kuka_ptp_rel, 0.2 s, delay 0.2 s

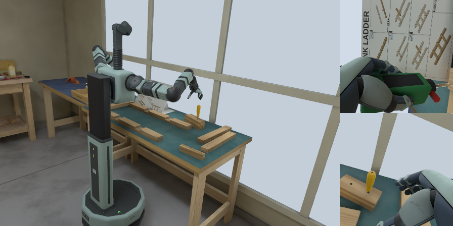R joints 141 94 67 114 72 0 -38, 449 -399 301, 16 43 -89, 94 -34 0, 80, tips 13 -7 104, 18 86 105, 3 86 105, -11 86 102. L joints 158 52 -8 114 12 16 -85, 506 429 209, 24 42 -87, -91 40 -5, 36, tips 13 -20 106, 21 -68 106, 4 -68 107, -10 -86 103. Torso joints 812. Base. Camera -953 -1412 766, 71 63 -33, 68 -73 7

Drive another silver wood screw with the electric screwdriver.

L: PTP_REL {A1 -0.26, A2 0.15, A3 -0.02, A4 -0.31, A5 -0.23, A6 -0.11, A7 -0.23}
L: GRIP(20.9)
